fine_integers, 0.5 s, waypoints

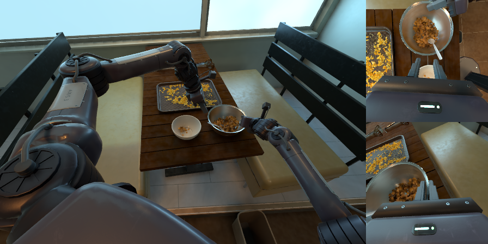R 740 114 984, 66 47 -58, 49 -86 -14, 9. L 607 286 1069, 27 -34 -90, -79 -62 0, 33. Camera 121 50 1554, 54 40 -74, 60 -80 0
74032,11363,98422,-24585,-5642,-11924,924,60669,28633,106936,25951,-12629,6030,3283

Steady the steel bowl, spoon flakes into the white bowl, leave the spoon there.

74052,11403,98354,-24621,-5706,-11989,0,60317,27698,106449,26621,-12112,5583,2783
